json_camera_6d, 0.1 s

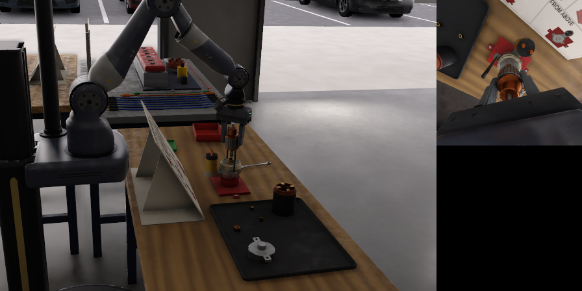R 47 -17 1723, -5 93 36, -91 -20 38, 49. Base. Camera 783, 4 -93 -36
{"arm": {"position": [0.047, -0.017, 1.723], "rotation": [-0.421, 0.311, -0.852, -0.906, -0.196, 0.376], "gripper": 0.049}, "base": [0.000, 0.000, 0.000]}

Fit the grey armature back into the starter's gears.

{"arm": {"position": [0.047, -0.016, 1.723], "rotation": [-0.425, 0.310, -0.851, -0.904, -0.197, 0.379], "gripper": 0.039}, "base": [0.000, 0.000, 0.000]}
